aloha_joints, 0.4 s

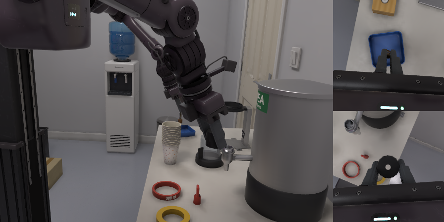R joints 91 58 -110 101 -46 -7 -83, 553 -221 248, 36 24 -90, 55 -84 0, 40. L joints 33 87 -75 101 -26 -18 -70, 411 483 126, 39 10 -92, 27 -96 0, 6. Torso joints 900. Base. Camera 529 -835 475, -14 96 -26, 99 15 3
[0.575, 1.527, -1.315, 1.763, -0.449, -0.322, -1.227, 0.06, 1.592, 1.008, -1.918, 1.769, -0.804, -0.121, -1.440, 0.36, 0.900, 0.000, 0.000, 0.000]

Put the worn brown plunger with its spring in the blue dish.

[0.577, 1.523, -1.314, 1.765, -0.453, -0.328, -1.224, 0.00, 1.592, 1.008, -1.918, 1.770, -0.804, -0.121, -1.440, 0.27, 0.900, 0.000, 0.000, 0.000]
